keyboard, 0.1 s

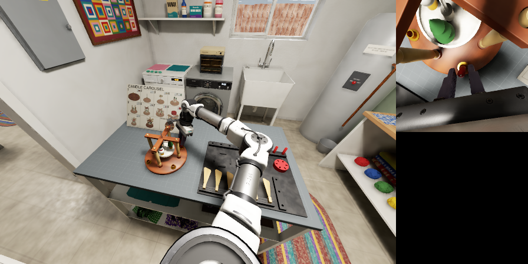R -97 547 539, -24 96 -16, -55 0 84, 24. Base. Camera 1440, 0 66 75, 100 0 0

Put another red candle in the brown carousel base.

> z3
